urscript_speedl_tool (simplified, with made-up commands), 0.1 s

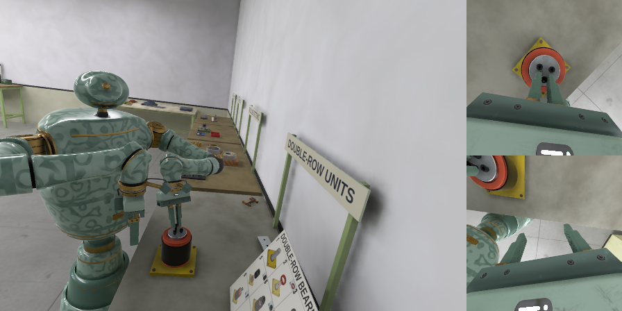R -225 425 567, 0 100 0, 43 0 -90, 75. L -144 512 750, 20 94 -28, -82 1 -57, 12. Base. Camera 667, 4 29 96, 99 -13 0

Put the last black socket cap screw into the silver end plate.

right: speedl(in_tool([0.000, 0.000, 0.000, 0.00, 0.00, 0.00]), a=5)
right: rq_move(81)
left: speedl(in_tool([-0.011, -0.002, 0.026, 0.00, 0.00, 0.00]), a=5)
left: rq_move(254)
set_base([0.000, 0.000, 0.00])
